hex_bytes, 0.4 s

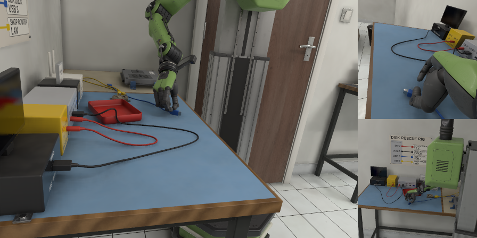R 4 255 800, 27 94 -21, -38 -10 -92, 6, tips 18 32 106, 18 63 108, 7 43 74, -10 40 66. Base. Camera 268, 3 33 95, 100 -10 0

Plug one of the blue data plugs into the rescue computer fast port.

7F476E818835805806EBF7FC7FC80C800800800800800800800800800800800800
